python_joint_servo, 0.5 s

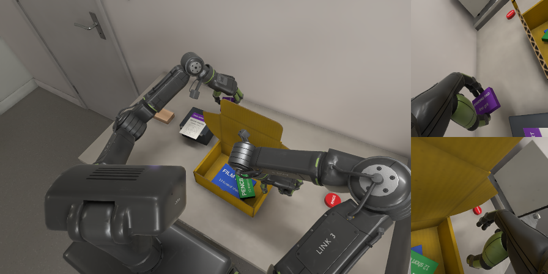R joints 121 20 -117 122 -90 98 -36, 388 -136 124, -7 -9 -99, 61 -79 3, 65, tips 15 7 124, 24 86 126, 6 87 125, -10 40 66, -22 39 59. L joints 70 30 -44 72 76 -80 -42, 619 168 137, 18 5 -98, -38 92 -2, 43, tips 15 -17 124, 24 -74 125, 7 -74 125, -10 -42 56, -22 -42 51. Torso joints 388. Base. Camera 9 -192 874, 47 38 -80, 53 -84 -9
right.servo_j([2.112, 0.344, -2.046, 2.127, -1.563, 1.705, -0.627])
right.gripper.move(0.065)
right.move_thumb(0.015, 0.007, 0.124)
right.move_index(0.024, 0.086, 0.126)
right.move_middle(0.006, 0.087, 0.125)
right.move_ring(-0.010, 0.040, 0.066)
right.move_little(-0.022, 0.039, 0.059)
left.servo_j([1.214, 0.528, -0.761, 1.257, 1.332, -1.391, -0.726])
left.gripper.move(0.043)
left.move_thumb(0.015, -0.017, 0.124)
left.move_index(0.024, -0.074, 0.125)
left.move_middle(0.007, -0.074, 0.125)
left.move_ring(-0.010, -0.042, 0.056)
left.move_little(-0.022, -0.042, 0.051)
torso.move(0.388)
base.move(0.000, 0.000, 0.000)

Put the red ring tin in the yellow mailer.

right.servo_j([2.122, 0.790, -2.209, 2.222, -1.905, 1.556, -0.810])
right.move_index(0.024, 0.087, 0.126)
right.move_middle(0.006, 0.086, 0.125)
right.move_little(-0.021, 0.039, 0.060)
left.servo_j([1.274, 0.695, -0.685, 1.571, 1.469, -1.562, -0.549])
left.gripper.move(0.028)
left.move_thumb(0.016, -0.030, 0.122)
left.move_index(0.023, -0.068, 0.124)
left.move_middle(0.006, -0.069, 0.124)
left.move_ring(-0.011, -0.042, 0.056)
left.move_little(-0.021, -0.041, 0.051)
